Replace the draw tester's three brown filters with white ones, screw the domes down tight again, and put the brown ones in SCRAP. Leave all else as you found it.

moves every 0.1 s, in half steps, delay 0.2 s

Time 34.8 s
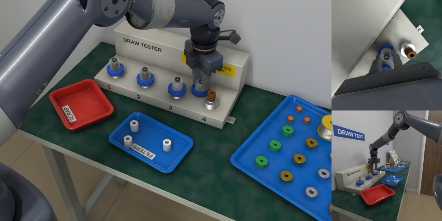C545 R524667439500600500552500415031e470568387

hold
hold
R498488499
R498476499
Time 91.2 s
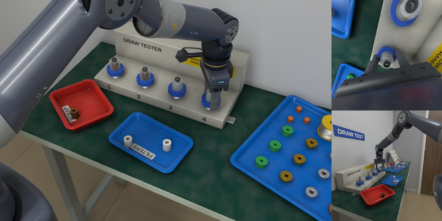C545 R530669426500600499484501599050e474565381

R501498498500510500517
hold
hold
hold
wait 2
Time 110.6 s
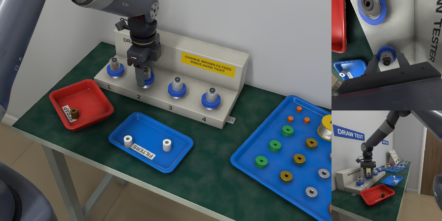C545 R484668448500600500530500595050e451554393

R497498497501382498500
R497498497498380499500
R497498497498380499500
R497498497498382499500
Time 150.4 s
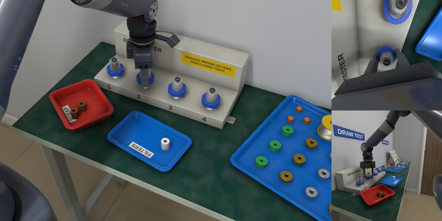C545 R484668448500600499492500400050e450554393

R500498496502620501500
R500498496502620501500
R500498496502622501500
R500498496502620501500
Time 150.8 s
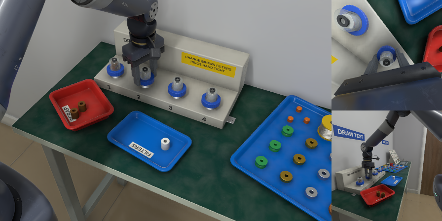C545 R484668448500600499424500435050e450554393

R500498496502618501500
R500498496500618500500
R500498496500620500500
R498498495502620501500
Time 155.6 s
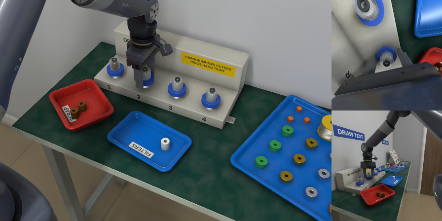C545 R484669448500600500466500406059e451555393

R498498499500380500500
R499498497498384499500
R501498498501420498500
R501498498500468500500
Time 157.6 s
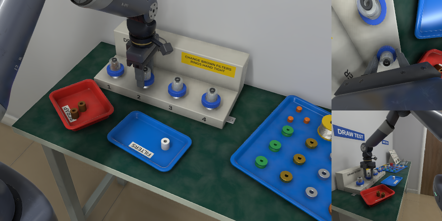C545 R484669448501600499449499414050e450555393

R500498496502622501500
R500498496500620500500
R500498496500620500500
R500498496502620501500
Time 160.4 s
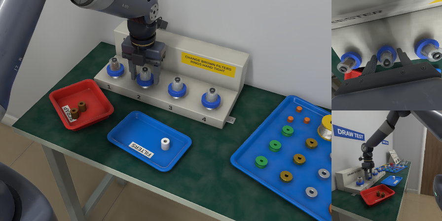C545 R484669448500600500595500468059e451555393

R499498497500396500500
R501498498500394500500
R501498498500394500500
R499498497500410500500
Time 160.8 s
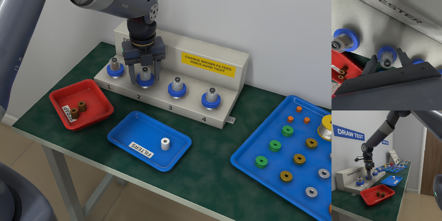C545 R484669448500600500594500534059e451555393

R499498497500450500500
hold
hold
R501498498501502498486
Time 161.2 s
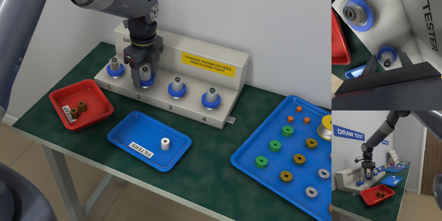C545 R484669448499600500565500576059e451555393

hold
R499498497500500500500
hold
R499498497500502500500
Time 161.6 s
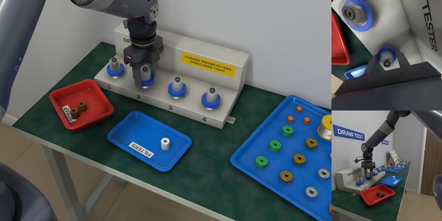C545 R484669448500600500565500576050e451555393

R499498497500528500493
R499498497500562500504
R499498497499578502500
R499498497501582503500
R499498497502580501500
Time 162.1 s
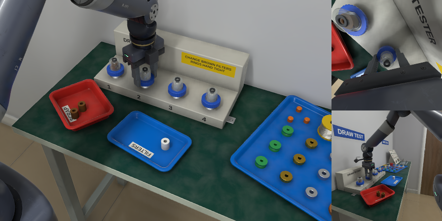C545 R484669448500600500576500565050e451555393

R499498497501576503500
R499498497501566503500
R499498497501552503500
R499498497501534503500
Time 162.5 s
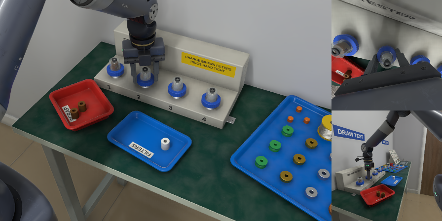C545 R484669448501600500599499513050e451555393

R499498497500522500500
hold
hold
R498498499500506500517
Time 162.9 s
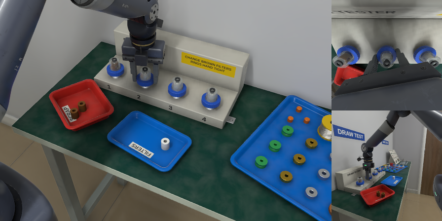C545 R484669448500600500599500484050e451555393

hold
hold
hold
R501498498
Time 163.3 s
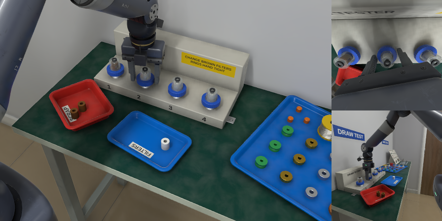C545 R484669448500600500598500482065e451555393

R501486498
R501470498
R499448497
R497432497
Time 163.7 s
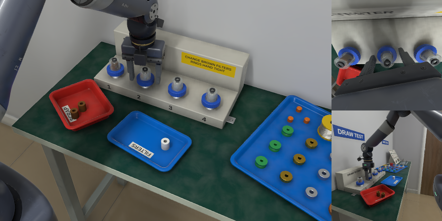C545 R484668448500600500598500481067e450554393

R479430509
R454442522
R430464533500496500500
R415486536500492500500
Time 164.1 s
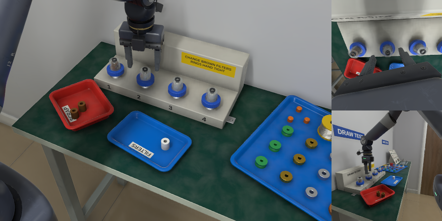C545 R483655449500600500598500480067e447548389

R421516534
R436538529
R463554517
R487560505502498501500
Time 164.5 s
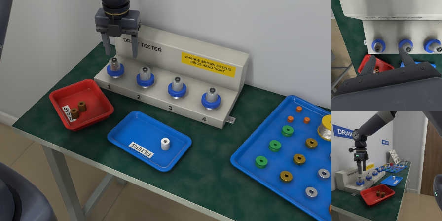C545 R468651455501600500599499484067e438546392

R501554498
R502542496
R501528498
R501516498
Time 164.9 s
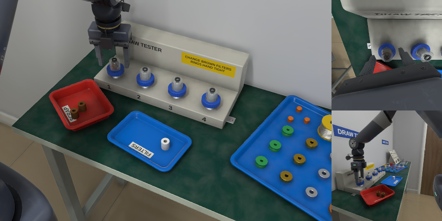C545 R462665459500600500599500485067e438552398

R501506498
hold
hold
R499498497500500500477
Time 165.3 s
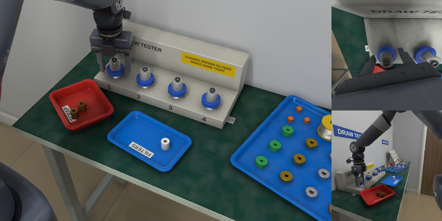C545 R462669459500600500599500485067e438554399

hold
hold
hold
hold
hold
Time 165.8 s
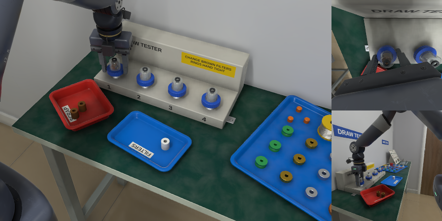C545 R462669459500600500599500485050e438554399

R499498497500498500493
R501498498500460500504
R501498498500412500500
R501498498500384500500
R501498498500378500500
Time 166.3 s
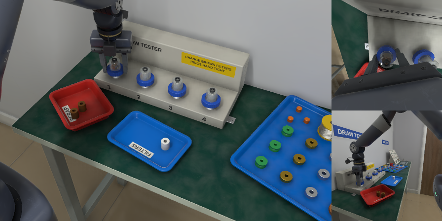C545 R462669459500600500600500495050e438554399

R501498498501380498500
R501498498501382498500
R501498498499380497500
R501498498501380498500
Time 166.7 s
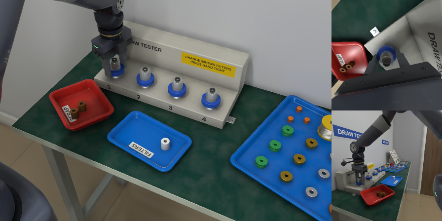C545 R462669459499600500559500581050e439555399

R498498499501378498500
R498498499501380498500
R498498499501378498500
R499498497501380498500
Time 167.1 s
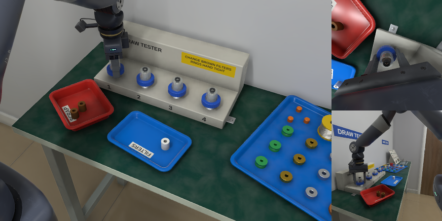C545 R462669459500600500473500596050e439555399

R499498497501380498500
R499498497501382498500
R499498497499380497500
R497498497499380497500
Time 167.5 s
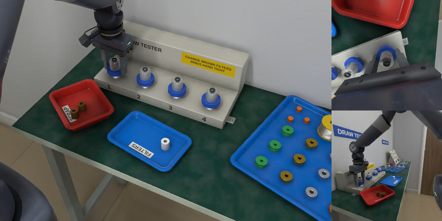C545 R462669459500600500408500538050e439555399

R497498497499380497500
R499498497501382498500
R500498496502380496500
R500498496502378496500
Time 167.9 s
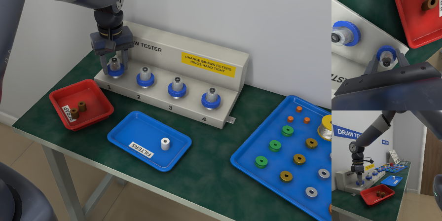C545 R461669459499600500412499452050e439555399

R500498496502380496500
R500498496503380497500
R500498496503382499500
R500498496503382499500
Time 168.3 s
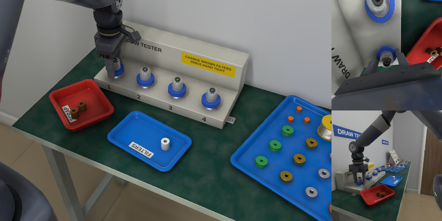C545 R461669459500600499484499401050e438555400

R500498496503380499500
R500498496502382501500
R500498496500422500500
R499498497500468500500
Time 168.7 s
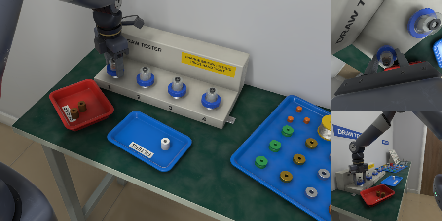C545 R461669459500600500567500426050e438554399

hold
hold
R499498497502500501510
hold
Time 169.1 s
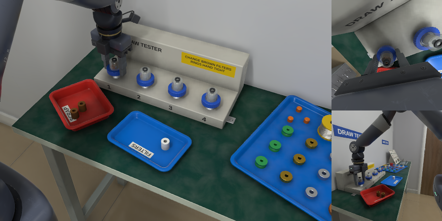C545 R461669459500600500583500444050e438554399

hold
hold
R501498498500504500500
R501498498500542500500
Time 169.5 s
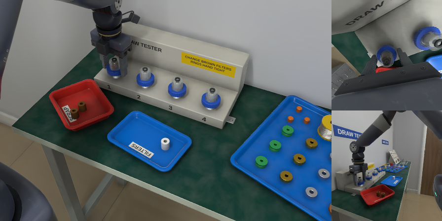C545 R461669459500600500583500445060e438554399

R503498499500588500500
R503498499499612502500
R501498498501620503500
R499498497502620501500
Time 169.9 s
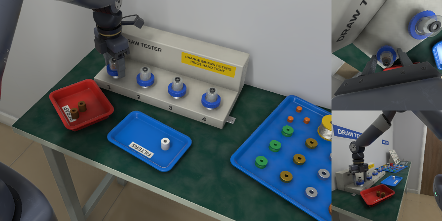C545 R462669459500600500552500415060e438554399

R499498497500620500500
R500498500499620502500
R501498498499620502500
R501498498500620500500
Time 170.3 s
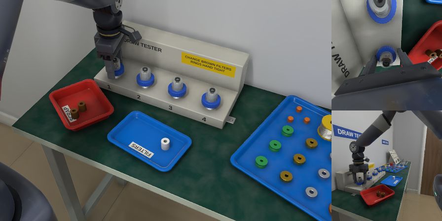C545 R462669459500600500466500406060e438554399

R499498497500620500500
R499498497502620501500
R501498498502620501500
R501498498502620501500
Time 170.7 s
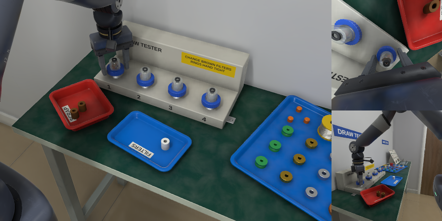C545 R461669459500600499405500468060e438555399

R499498497499620502500
R499498497499620502500
R501498498502620501500
R501498498502620501500
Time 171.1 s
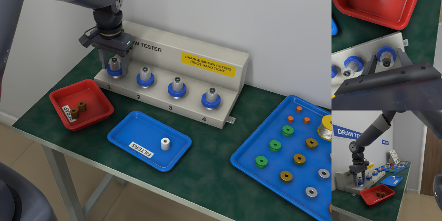C545 R461669459500600499416500554060e438554399

R501498498502618501500
R499498497499622502500
R499498497499620502500
R501498498502620501500
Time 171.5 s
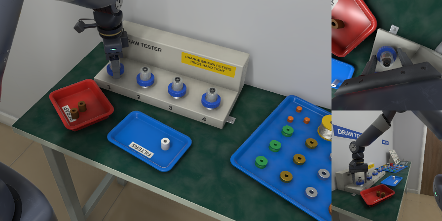C545 R462669459500600500491500600060e438554399

R501500498502620501500
R499498497500620500500
R499498497500620500500
R501498498502618501500
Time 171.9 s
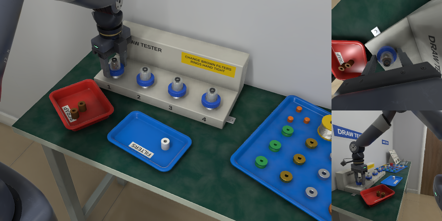C545 R462669459500600500573500569060e439554399

R502498496502616501500
R501498498499580502500
R499498497500532500500
R499498497500506500500
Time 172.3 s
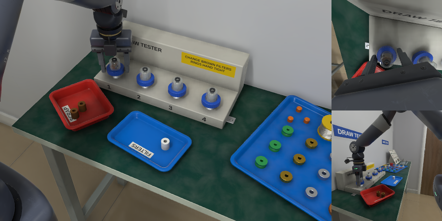C545 R462669459500600500600500499060e438554399

R499498497
R501498498500500500486
hold
hold
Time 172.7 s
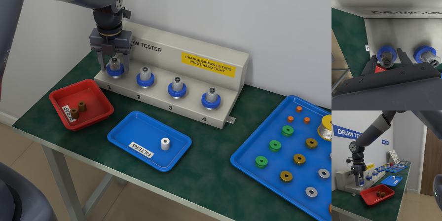C545 R461669459500600500599500484060e438555399

hold
R499498497500496500500
R499498497500460500495
R501498498500412500500
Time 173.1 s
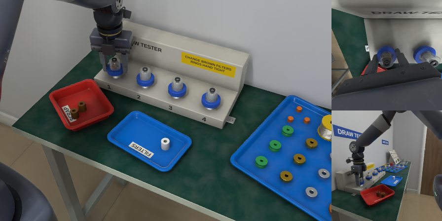C545 R462669459500600500599500485050e438555399

R501498498500386500500
R499498497501380498500
R499498497501380498500
R499498497501382498500
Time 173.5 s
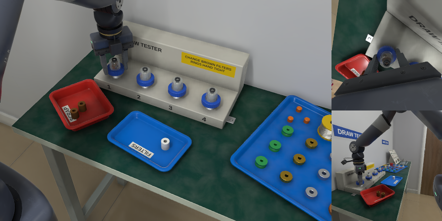C545 R462669459500600500588500548050e439555399

R499498497501380498500
R499498497501380498500
R499498497501380498500
R499498497501380498500
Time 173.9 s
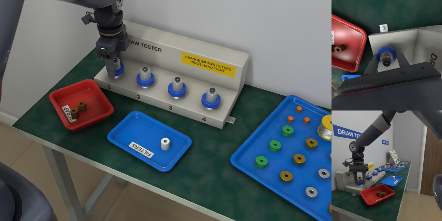C545 R462669459500600499517501599050e439555399

R499498497500380500500
R499498497500380500500
R499498497500380500500
R499498497500382500500
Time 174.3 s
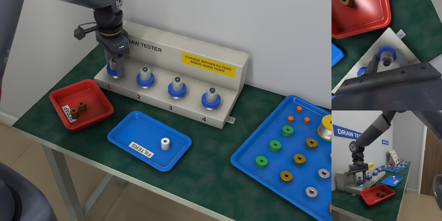C545 R462669459500600500433500574050e438554399

R499498497501380498500
R499498497501380498500
R499498497499380497500
R499498497499380497500
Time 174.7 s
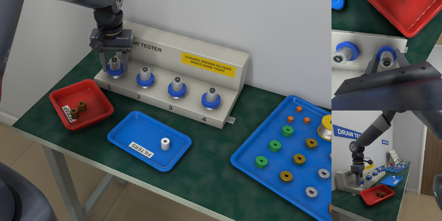C545 R462669459499600500400499494050e439554399

R499498497501380498500
R499498497501380498500
R501498498501380498500
R501498498503380499500
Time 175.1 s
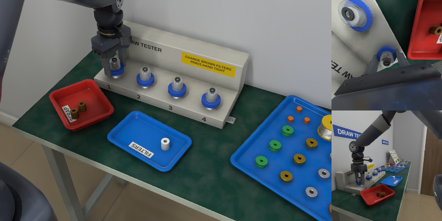C545 R462668459499600499442499419049e439555399

R501498498503380499500
R501498498503380499500
R501498498503380499500
R501498498503384499500
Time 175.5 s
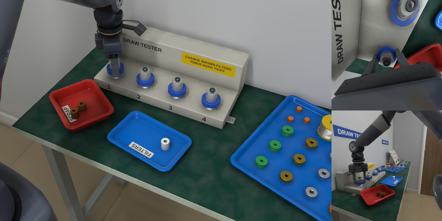C545 R462668459500600499528499404049e438555399

R499498497503420499500
R499498497502468501500
hold
hold
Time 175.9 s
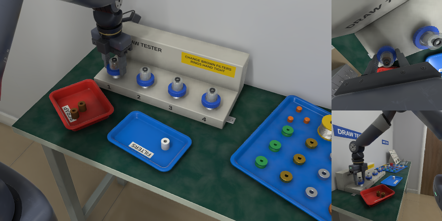C545 R462668459500600500581500442050e438554399

R501498498500500500510
hold
hold
hold
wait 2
